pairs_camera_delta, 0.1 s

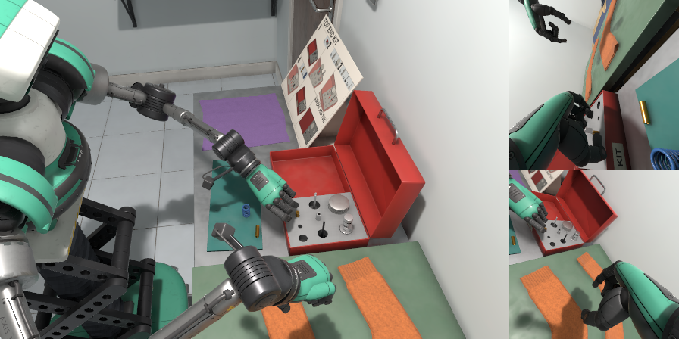R 78 222 687, 3 71 70, 80 -44 40, 28, tips 15 17 124, 15 77 126, 6 44 74, -10 40 66, -21 39 60. L 78 109 985, 61 57 56, -34 -45 82, 18, tips 17 -24 107, 17 -70 108, 6 -44 74, -10 -42 64, -21 -39 59. Base. Camera 836, -3 -71 -70

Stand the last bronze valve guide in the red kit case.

R: position x=+0 y=+0 z=+0 grip=-1 thumb thumb_x=+0 thumb_y=+0 thumb_z=+0 index index_x=+0 index_y=+0 index_z=+0 middle middle_x=+0 middle_y=+0 middle_z=+0 ring ring_x=+0 ring_y=+0 ring_z=+0 little little_x=+0 little_y=+0 little_z=+0 | L: position x=-14 y=+6 z=+4 rotation rx=-7.6 ry=-14.4 rz=-2.1 grip=+1 thumb thumb_x=+0 thumb_y=+0 thumb_z=+0 index index_x=+0 index_y=+0 index_z=+0 middle middle_x=+0 middle_y=+0 middle_z=+0 ring ring_x=+0 ring_y=+1 ring_z=+1 little little_x=+1 little_y=+0 little_z=+0 | base forward=+0 left=+0 turn_left=+0.0
